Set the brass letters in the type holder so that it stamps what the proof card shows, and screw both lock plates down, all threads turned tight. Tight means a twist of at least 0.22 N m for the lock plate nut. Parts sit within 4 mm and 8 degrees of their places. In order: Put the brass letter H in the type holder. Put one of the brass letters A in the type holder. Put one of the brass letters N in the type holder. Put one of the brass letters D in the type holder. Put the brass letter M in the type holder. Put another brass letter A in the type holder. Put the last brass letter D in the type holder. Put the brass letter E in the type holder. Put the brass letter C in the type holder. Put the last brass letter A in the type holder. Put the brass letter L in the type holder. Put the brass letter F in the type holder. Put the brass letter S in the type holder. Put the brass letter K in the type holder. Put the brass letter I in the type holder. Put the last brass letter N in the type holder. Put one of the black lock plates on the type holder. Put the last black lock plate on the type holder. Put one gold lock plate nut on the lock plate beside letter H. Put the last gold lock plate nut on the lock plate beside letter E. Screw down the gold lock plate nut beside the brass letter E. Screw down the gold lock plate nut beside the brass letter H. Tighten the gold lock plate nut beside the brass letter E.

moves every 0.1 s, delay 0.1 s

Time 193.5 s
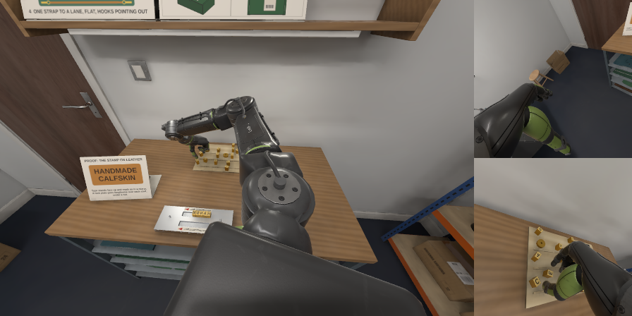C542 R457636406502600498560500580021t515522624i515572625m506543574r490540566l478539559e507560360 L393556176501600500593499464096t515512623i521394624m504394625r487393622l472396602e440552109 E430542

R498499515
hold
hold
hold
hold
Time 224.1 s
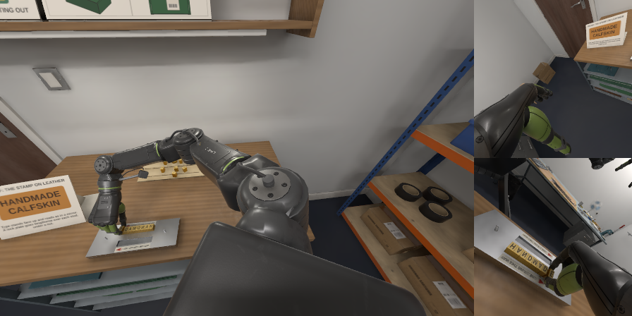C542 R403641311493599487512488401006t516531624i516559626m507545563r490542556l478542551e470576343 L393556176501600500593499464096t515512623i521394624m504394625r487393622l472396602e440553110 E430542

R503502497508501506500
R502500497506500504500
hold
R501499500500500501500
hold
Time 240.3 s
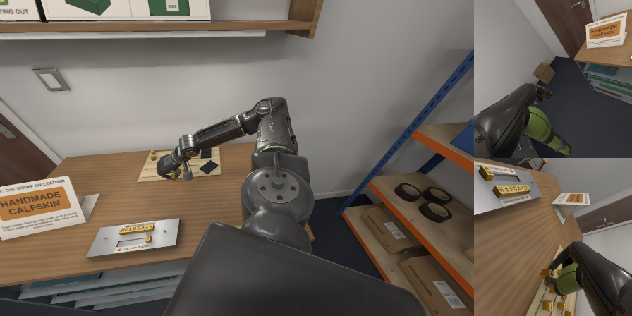C542 R433634361490594534404499473003t516533624i517556626m506545563r490542556l478542551e530560360 L393557176501600500593499464096t515512623i521394624m504394625r487393622l472396602e440552109 E430542

R499503453499492500500
R499508463499494500500
R499512474500496500500e486502502
R500516486e487502501
R500518496
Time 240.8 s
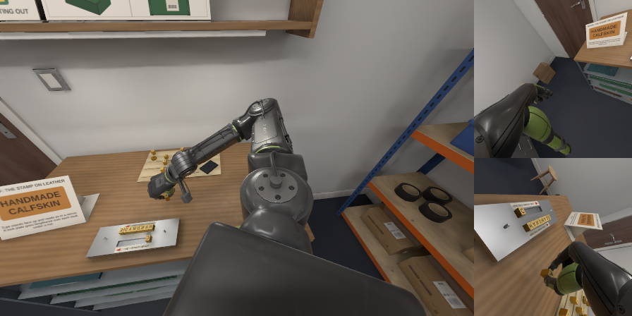C542 R432638341486594532407499462003t516533625i517556626m506545563r490543556l478542551e525561360 L393556176501600500593499464096t515512623i521394624m504394625r487393622l472396602e440552109 E430542

R501515500499500500500
R501508500
R501503500
hold
hold
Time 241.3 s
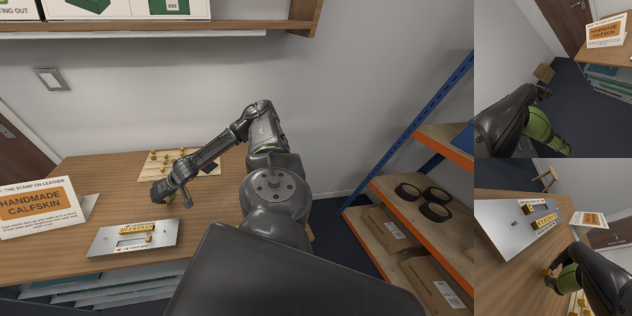C542 R432644340486594531407499462003t516533625i517556626m506545563r490543556l478542551e522563360 L393556176501600500593499464096t515512623i521394624m504394625r487393622l472396602e440552109 E430542

hold
hold
R501499501
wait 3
R500500500
R500502500
R501503499501500501500
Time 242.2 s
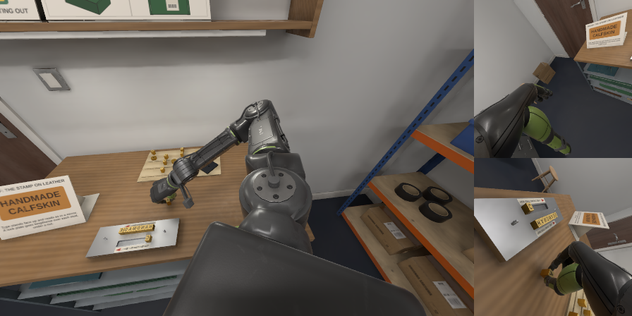C542 R432644341486594531407499462003t516533625i517556626m506545563r490543556l478542551e522563360 L393556176501600500593499464096t515512623i521394624m504394625r487393622l472396602e440552109 E430542

R501503500
R501503500500500500500
R500502500
R501501500
R501500500
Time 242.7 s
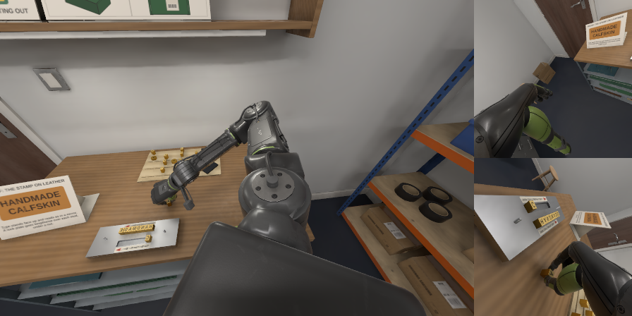C542 R432646340486594532407499462003t516533625i517556626m506545563r490543556l478542551e522563360 L393556176501600500593499464096t515512623i521394624m504394625r487393622l472396602e440552109 E430542

hold
hold
Rt501506498i500494498
R501501500t500499500i500499500
R501500500t500498500i500502500
R500498500t500496500i500504500
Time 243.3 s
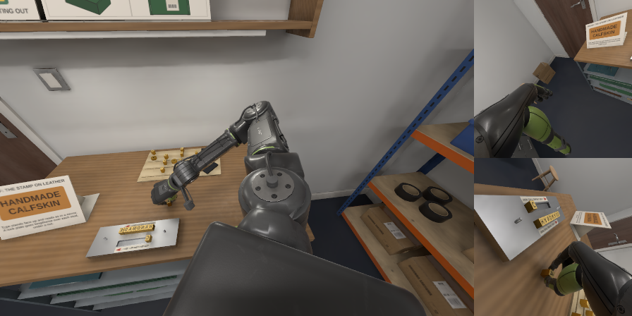C542 R432646340486594532407499462005t516531625i516557626m506545563r490543556l478542551e522564361 L393556176501600500593499464096t515512623i521394624m504394625r487393622l472396602e440552109 E430542

R500492500t500490500i499512499m500500502r500499502l500499501
R500485500500501500500t500489500i499515499m500497504r500496503l501497503
R501476500499504500500t500494500i499510500m500500505r500499505l500499504
R501471500498509499500t500499500m500500506r500499504l500499503
R500478500496519499500m500500506r500501505l500501504
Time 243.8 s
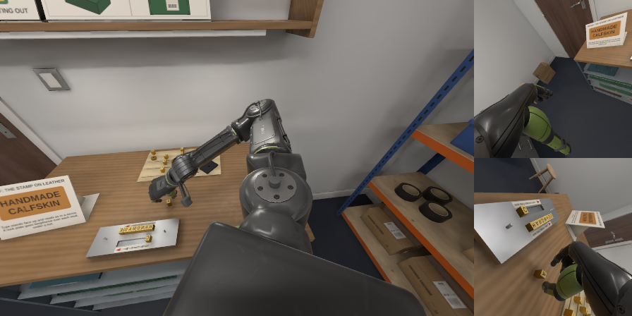C542 R432639341487594532406499467022t516521625i515572626m506544567r490541560l478540554e524562360 L393556176501600500593499464096t515512623i521394624m504394625r487393622l472396602e440552109 E430542

R499489501494528499500m500500505r500499505l501499504
R499497501493531499500m500500502l501499504
R500501501493532499500m500500502r500500502e481501501
R501502501493532500500r500500501
R501502502493532502500
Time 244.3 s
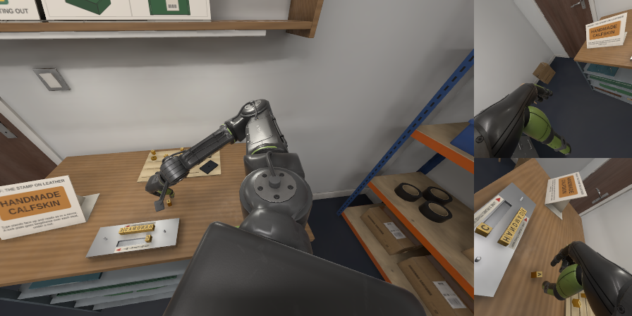C542 R432635341504597522402499520021t516522625i515572626m506543573r490540566l479539559e519562361 L393556176501600500593499464096t515512623i521394624m504394625r487393622l472396602e440552109 E430542

R501503502494532502500
R501502502494532503500
R502502501494532504500
R502503501495532504500e482506498
R502503501496530504500
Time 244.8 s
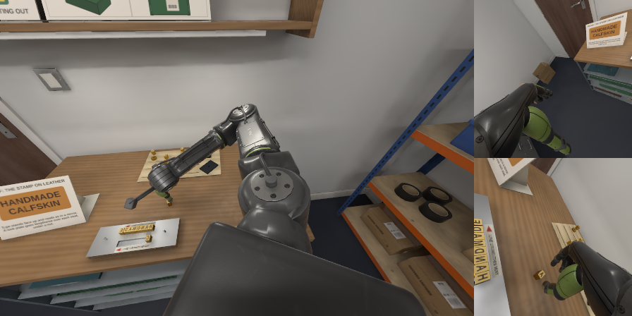C542 R433637341506600507431499572021t516522625i515572626m506543574r490540566l479539560e510565360 L393557176501600500593499464096t515512623i521394624m504394625r487393622l472396602e440552109 E430542

R502502501497527505500
R502501500498520504500
R501500500498512502500
R501500500499505501500
hold
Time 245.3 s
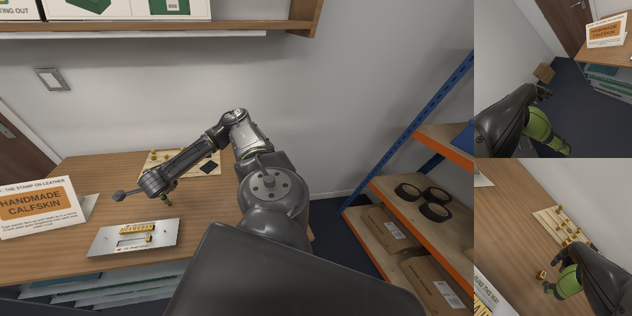C542 R433638342501600500463500593021t516522625i515572626m506543574r490540566l479539560e504568359 L393556176501600500593499464096t515512623i521394624m504394625r487393622l472396602e440552109 E430542

R501499500500500500500
hold
R500500500t500506500i500493500
R499507499500499500500e495499499
R498514499500498500500t499506500i500493500
R499515499500498500500t499505500i500493500
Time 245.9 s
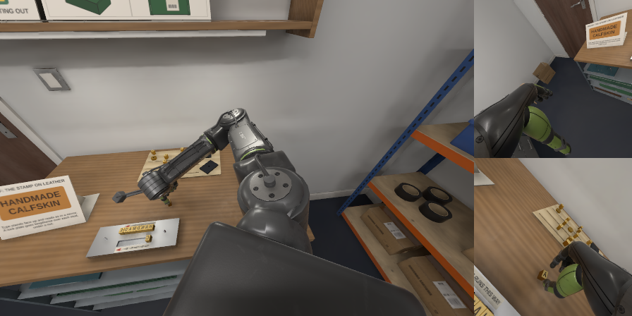C542 R433641341501600500462500593013t516527625i515566626m506543574r490540566l479539560e503568359 L393556176501600500593499464096t515512623i521394624m504394625r487393622l472396602e440552109 E430542

R500514499t499505500i500493500
R500508499t500505500i501492500
R501503500t500501499i500496499
Rt501505498i501493497
Rt501510497i502489496m500500497r500500497l500500498
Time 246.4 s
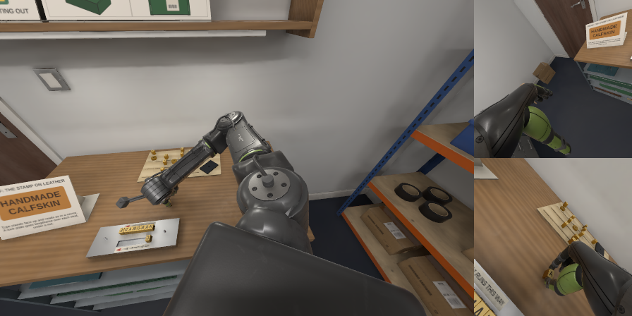C542 R432646341501600500461500592007t515530625i515560626m506543574r490540566l479539560e501571358 L393556176501600500593499464096t515512623i521394624m504394625r487393622l472396602e440552109 E430542

R501499500t501513496i502488496l501500497
R501497500m500500497r500500497
R501492500m500500497r500500497l501501497
R500485500m500500497r500500497
R500475498t502511497m500500497r500500497l500500498
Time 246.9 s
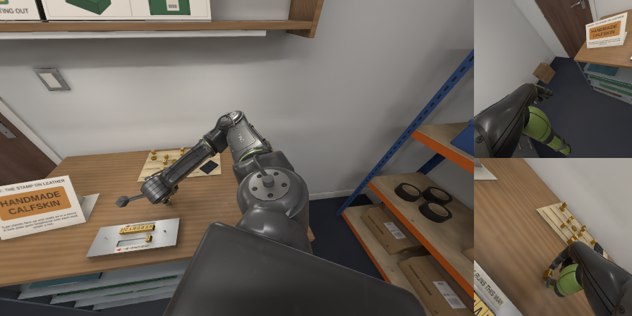C542 R432644341501600500461500592005t515531624i516559626m507544570r490540562l479539556e502570358 L393556176501600500593499464096t515512623i521394624m504394625r487393622l472396602e440552109 E430542

R500468493501501500500m500500497r500500497l500500498
R496472477503505501500
R491483458505509502500t501512497m500500497r500501498l500501498e454504487
R487492444507511502500e435512475
R486498439508512502500m500500497r499501498e426507464
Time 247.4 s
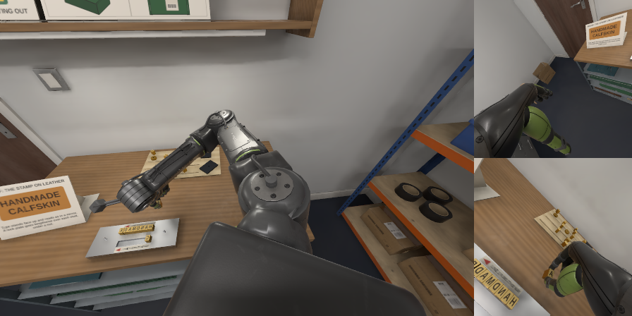C542 R429631328499600506470494595006t515531624i516559626m507544565r490541558l479540553e492568356 L393556176501600500593499464096t515512623i521394624m504394625r487393622l472396602e439552109 E430542

R487502440507512501500m500501498r499501499l500501499e425495454
R489503447507511501500e433485449
R494509465505507501500e455485460
R498515484502504500500r500501499l500501499e477493476
R500514496500502500500e490499488
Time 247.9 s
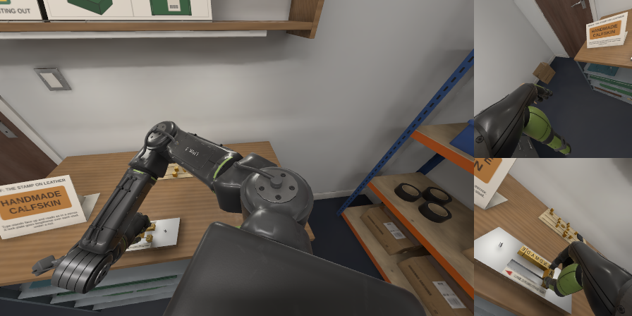C542 R423635304498598519487481597006t515531624i516559626m507545563r490542557l478541551e458566335 L393557176501600500593499464096t515512623i521394624m504394625r487393622l472396602e440552110 E430542

R501509500e495498494
Re498497498
hold
hold
hold
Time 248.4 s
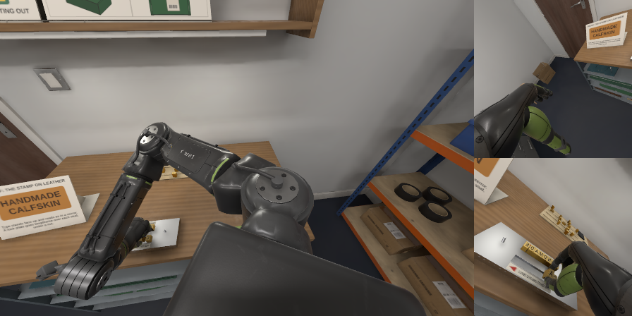C542 R423638303499598518489482598006t515531624i516559626m507545563r490542556l478542551e455565331 L393556176501600500593499464096t515512623i521394624m504394625r487393622l472396602e440552110 E430542

R501500501
R502501502500500499500
R503502502500501497500
R503503502500501497500
R502503501
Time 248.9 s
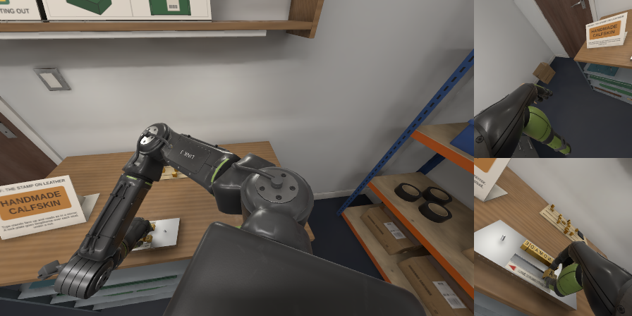C542 R423639303502598518489482598006t515531624i516559626m507545563r490542556l478542551e455565331 L393557176501600500593499464096t515512623i521394624m504394625r487393622l472396602e440552110 E430542

R502502500
R502500498
R501500498499500500500
R501500499497500500500
R501501501495500500500
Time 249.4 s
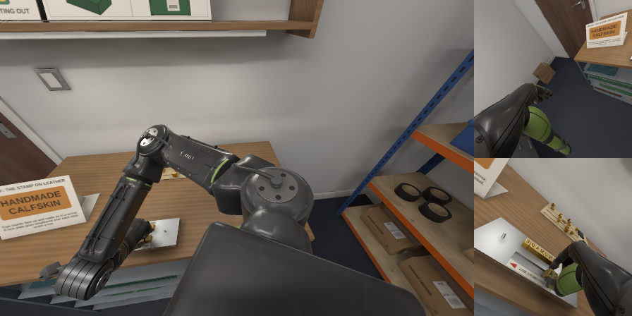C542 R424640303502598517489483598006t515532624i516560626m507545563r490542556l478542551e455566331 L393557176501600500593499464096t515512623i521394624m504394625r487393622l472396602e440552110 E430542

R502501502492499499500
R502502503491499499500
R502502504492500499500
R502501503494500499500
R502500502
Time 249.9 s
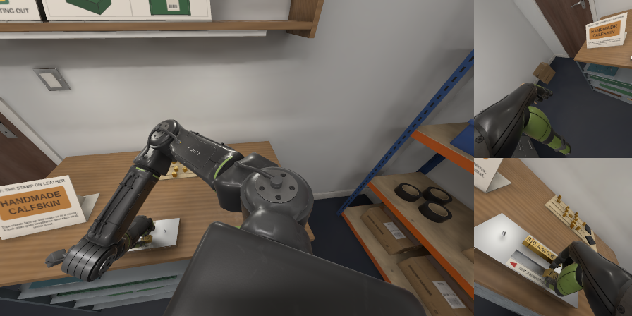C542 R424642303504600504488496599006t515532624i516560626m507545563r490542556l478542551e459566336 L393556176501600500593499464096t515512623i521394624m504394625r487393622l472396602e440552109 E430542

hold
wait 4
R502500501
hold
hold
Rt501510497r500501500
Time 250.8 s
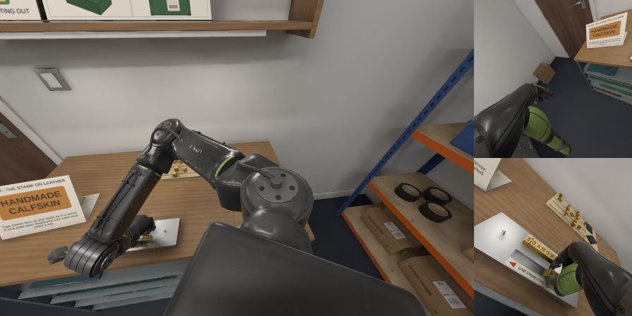C542 R424642304504600503488498599006t515532624i516560626m507545563r490542556l478542551e461566338 L393557176501600500593499464096t515512623i521394624m504394625r487393622l472396602e440552110 E430542

Rt501505499i501494498
R501501501t500499500i500501500r500499500
R502500499t500498500i500503500r500499500
R502498497t500496500i499504500
R501492498t500490500i499512499m500499503r500499502l500499502
R501486502500499500500t500493500i500512499m500498504r500499503l500499503
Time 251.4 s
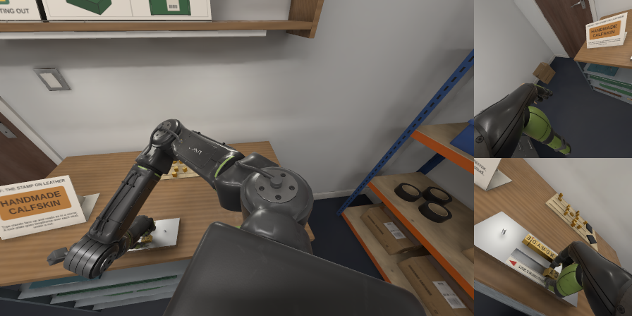C542 R425642303504600503488498599011t515528624i515564626m507545563r490542556l478542551e460566337 L393557176501600500593499464096t515512623i521394624m504394625r487393622l472396602e440552109 E430542

R502484518500490501500i500507500m500499507r500499507l501498506e514482515
R501484535499480501500i500501500m500500506r500499506l500499504
R502489548499473501500i500498500m499501506l500500503
R503494555499469501500i500498500r500500502l500500502
R503498557499467501500r500500502e570487534
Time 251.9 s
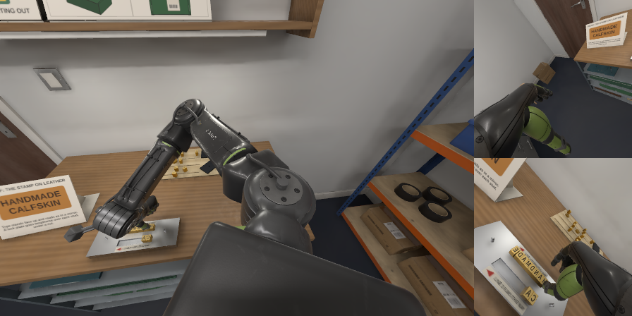C542 R425635319502600503457499590021t515522624i515572625m506544572r490540564l478540557e474557349 L393556176501600500593499464096t515512623i521394624m504394625r487393622l472396602e440552110 E430542

R502499557499466501500m500500501r500500502e573495526
R502500558499465501500m500500501l501500501e573505518
R502501557499466501500e563504510
R502500551500471501500
R501500543500476501500l500499501
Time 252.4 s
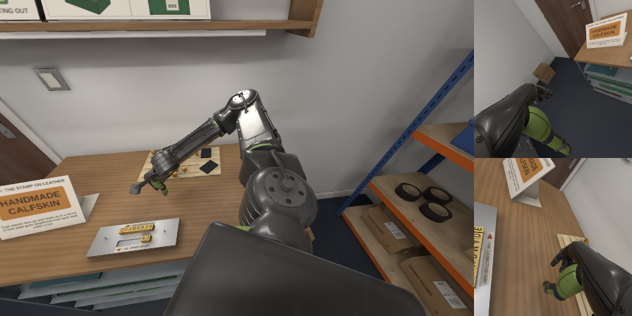C542 R426635349502600502412501548021t515522624i515572626m506544574r490540566l479540559e510555361 L393556176501600500593499464096t515512623i521394624m504394625r487393622l472396602e439552109 E430542

R501500538499479501500
R501499534500481501500
R501499529501483501500
R501499527500484500500
R500499527500485500500
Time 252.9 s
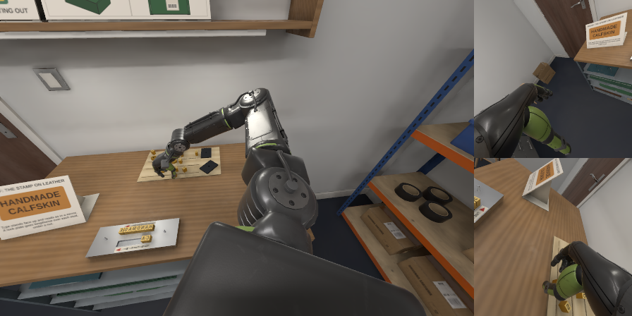C542 R427636368501600501401501513021t515522624i515572626m506544574r490540566l479539559e518554361 L393556176501600500593499464096t515512623i521394624m504394625r487393622l472396602e440552109 E430542

R500500528500484500500e494513500 Le499500500
R501500530500481500500e491519500 Le499500500
R502500531500480500500e484518499
R501500527500483500500
R501500521500487500500
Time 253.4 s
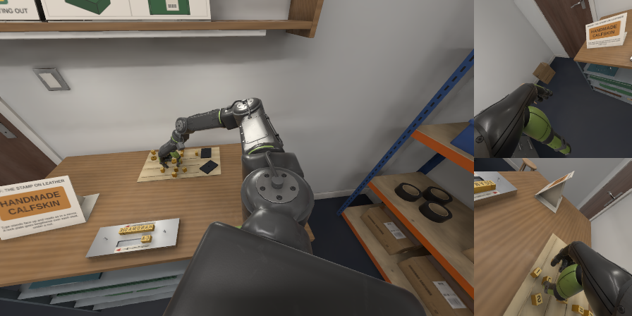C542 R427637384501600500402501480021t515522624i515572626m506544574r490540566l479539559e513561361 L393556176501600500593499464096t515512623i521394624m504394625r487393622l472396602e439552109 E430542

R501499512501491501500
hold
hold
hold
hold
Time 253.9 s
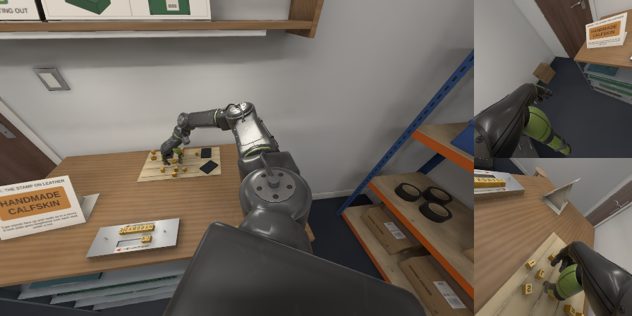C542 R427637389500600501405501470021t515522624i515572626m506544574r490540566l479539559e508564360 L393556176501600500593499464096t515512623i521394624m504394625r487393622l472396602e440552109 E430542

R500499500
R500501499t500505500i500494500
R502507496500500499500
R503514494i500494500
R502515496t500504500i500494500
